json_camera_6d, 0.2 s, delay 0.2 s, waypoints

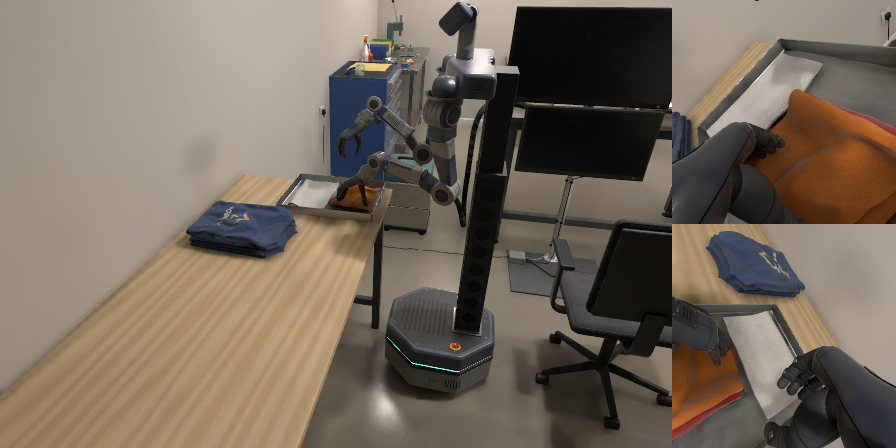R 65 -310 2093, 1 88 48, -94 18 -30, 40, tips 15 19 124, 21 74 125, 4 75 125, -13 75 122, -27 77 110. L 76 -105 2034, 0 87 49, 86 25 -44, 96, tips 15 9 124, 21 -103 125, 4 -103 125, -13 -104 122, -27 -101 104. Base. Camera 927, -1 -87 -48
{"right": {"position": [0.065, -0.310, 2.093], "rotation": [0.352, 0.449, -0.822, -0.936, 0.177, -0.304], "gripper": 0.040, "thumb": [0.015, 0.019, 0.124], "index": [0.021, 0.074, 0.125], "middle": [0.004, 0.075, 0.125], "ring": [-0.013, 0.075, 0.122], "little": [-0.027, 0.077, 0.110]}, "left": {"position": [0.076, -0.105, 2.034], "rotation": [0.506, -0.428, 0.749, 0.862, 0.248, -0.441], "gripper": 0.096, "thumb": [0.015, 0.009, 0.124], "index": [0.021, -0.103, 0.125], "middle": [0.004, -0.103, 0.125], "ring": [-0.013, -0.104, 0.122], "little": [-0.027, -0.101, 0.104]}, "base": [0.000, 0.000, 0.000]}

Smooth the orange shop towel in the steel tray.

{"right": {"position": [0.065, -0.310, 2.093], "rotation": [0.357, 0.451, -0.818, -0.934, 0.184, -0.306], "gripper": 0.040, "thumb": [0.015, 0.019, 0.124], "index": [0.021, 0.074, 0.125], "middle": [0.004, 0.075, 0.125], "ring": [-0.013, 0.075, 0.122], "little": [-0.027, 0.077, 0.110]}, "left": {"position": [0.079, -0.102, 2.032], "rotation": [0.514, -0.419, 0.748, 0.858, 0.249, -0.450], "gripper": 0.096, "thumb": [0.015, 0.009, 0.124], "index": [0.021, -0.103, 0.126], "middle": [0.004, -0.103, 0.125], "ring": [-0.012, -0.104, 0.122], "little": [-0.028, -0.102, 0.103]}, "base": [0.000, 0.000, 0.000]}
